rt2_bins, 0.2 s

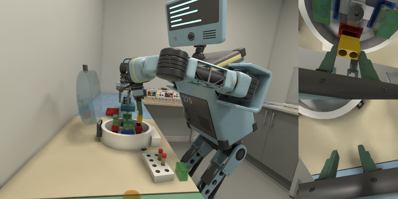R 452 -254 171, 0 0 -100, 99 -16 0, 41. L 402 -44 160, -22 4 -98, -15 -99 -1, 44. Base. Camera 640 729 366, -34 -93 -17, -94 33 10

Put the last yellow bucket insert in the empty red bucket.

0 128 128 128 128 128 128 159 128 128 127 128 128 128 176 128 128 128
